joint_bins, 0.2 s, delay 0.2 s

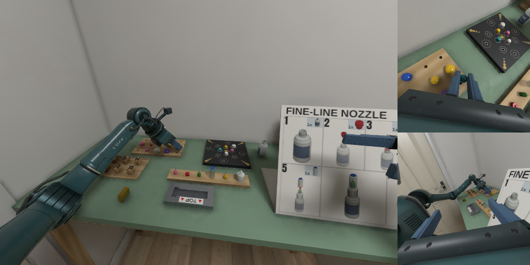R joints 31 37 17 111 -57 90 -25, 388 -229 1062, 12 99 -7, 99 -12 -11, 110. L joints 57 34 -32 79 -114 80 -20, 635 215 866, 46 -45 -77, -70 -72 0, 17. Torso joints 254. Base. Camera 119 19 1211, 87 18 -46, 20 -98 0

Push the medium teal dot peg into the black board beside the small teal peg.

128 128 128 128 128 128 128 255 144 106 117 105 115 122 138 0 128 128 128 128
